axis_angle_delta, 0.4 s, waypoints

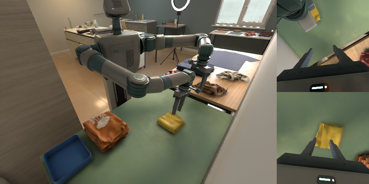R 501 192 77, 4 -20 -98, 19 -96 21, 59. L 476 376 194, 2 -6 -100, -98 19 -3, 90. Base. Camera 936 -346 699, -72 40 -57, 51 86 -4

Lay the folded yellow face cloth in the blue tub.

right position: 0.4 0.0 -0.9; rotation: 0.42 -0.87 0.24 0.2
left position: -2.5 0.8 0.8; rotation: 0.13 0.08 0.99 15.4
base: 0.0 0.0 0.0
